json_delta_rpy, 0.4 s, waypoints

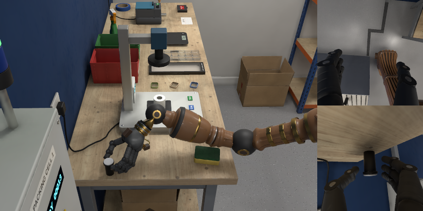R 822 -292 950, 68 48 -56, -58 82 0, 54, tips 0 -37 145, 23 36 147, 0 35 147, -23 36 147. L 436 370 1053, 0 0 -100, 0 -100 0, 126, tips 0 76 145, 23 -74 147, 0 -74 147, -23 -74 147. Camera 664 519 1824, -1 -79 -61, -100 1 0

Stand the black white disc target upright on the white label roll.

{"right": {"position": {"x": 7.3, "y": 4.6, "z": -5.7}, "rotation": {"roll": -0.1, "pitch": 0.2, "yaw": -0.3}, "grip": 0.38, "thumb": {"thumb_x": 0.0, "thumb_y": 2.3, "thumb_z": -0.2}, "index": {"index_x": 0.0, "index_y": -2.2, "index_z": 0.0}, "middle": {"middle_x": 0.0, "middle_y": -2.1, "middle_z": 0.0}, "ring": {"ring_x": 0.0, "ring_y": -2.2, "ring_z": 0.0}}, "left": {"position": {"x": 0.3, "y": -0.5, "z": 0.2}}}
